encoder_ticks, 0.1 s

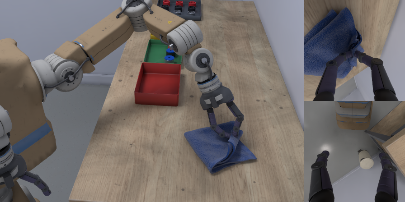R joints 128 -12 -87 90 -84 34 105, 282 22 968, 0 0 -100, 0 100 0, 126, tips 0 -74 146, 0 74 147. L joints 12 113 -10 103 -54 5 -36, 408 603 950, 53 15 -84, 66 56 51, 0, tips 0 7 145, 0 -10 146. Torso joints 390. Camera 851 -51 1603, -63 51 -58, 63 78 0
3509,1908,1055,3074,1092,2436,3245,126,0,-74,146,0,74,147,2184,3339,1930,3222,1435,2106,1643,0,0,7,145,0,-10,146,390

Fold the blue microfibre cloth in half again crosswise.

3509,1908,1054,3073,1092,2436,3243,126,0,-74,146,0,74,147,2230,3331,1888,3236,1436,2100,1625,0,0,-24,124,0,33,114,390
